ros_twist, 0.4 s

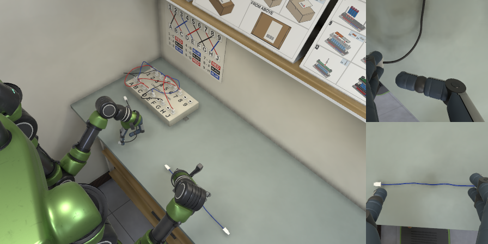R 491 -155 133, 50 14 -85, 7 -99 -12, 122, tips 0 -70 146, 12 69 147, -12 69 147. L 498 210 65, 13 -7 -99, 86 -49 15, 29, tips 0 -27 116, 12 -72 146, -12 -73 146. Base. Camera 53 -606 1218, 43 49 -76, 75 -66 0

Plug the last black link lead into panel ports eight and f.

right_twist: {linear: {x: 0.000, y: 0.000, z: 0.000}, angular: {x: 0.00, y: 0.00, z: 0.00}}
right_gripper: {position: 0.122}
right_thumb: {thumb_x: 0.000, thumb_y: 0.000, thumb_z: 0.000}
right_index: {index_x: 0.000, index_y: 0.000, index_z: 0.000}
right_middle: {middle_x: 0.000, middle_y: 0.000, middle_z: 0.000}
left_twist: {linear: {x: 0.019, y: 0.005, z: 0.053}, angular: {x: 0.02, y: -0.14, z: 0.00}}
left_gripper: {position: 0.029}
left_thumb: {thumb_x: 0.000, thumb_y: 0.000, thumb_z: 0.000}
left_index: {index_x: 0.000, index_y: 0.000, index_z: 0.000}
left_middle: {middle_x: 0.000, middle_y: 0.000, middle_z: 0.000}
cmd_vel: {linear: {x: 0.000, y: 0.000}, angular: {z: 0.000}}
